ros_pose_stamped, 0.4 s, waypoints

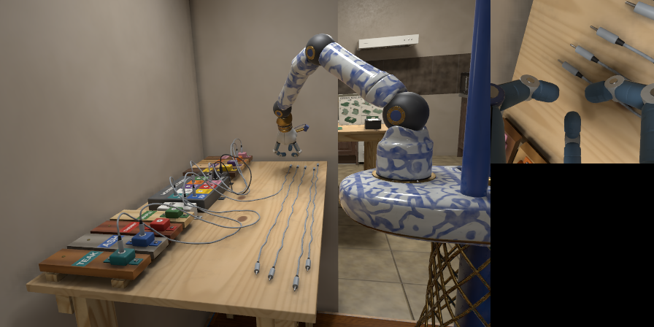R 434 -511 73, -2 -53 -85, 9 85 -53, 30, tips 0 -23 133, 20 11 132, -19 12 132. Base. Camera 248 988 395, 25 -94 -23, -97 -24 -6
pose: {position: {x: 0.4341, y: -0.5105, z: 0.0729}, orientation: {x: 0.046, y: 0.961, z: -0.273, w: 0.002}}
gripper: {position: 0.0297}
thumb: {thumb_x: 0.0000, thumb_y: -0.0231, thumb_z: 0.1327}
index: {index_x: 0.0197, index_y: 0.0113, index_z: 0.1320}
middle: {middle_x: -0.0194, middle_y: 0.0116, middle_z: 0.1322}
base: {forward: 0.0000, left: 0.0000, turn_left: 0.000}

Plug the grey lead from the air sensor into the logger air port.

pose: {position: {x: 0.4229, y: -0.5482, z: 0.0360}, orientation: {x: 0.040, y: 0.959, z: -0.279, w: -0.006}}
thumb: {thumb_x: 0.0000, thumb_y: -0.0226, thumb_z: 0.1321}
index: {index_x: 0.0200, index_y: 0.0114, index_z: 0.1321}
middle: {middle_x: -0.0201, middle_y: 0.0120, middle_z: 0.1325}
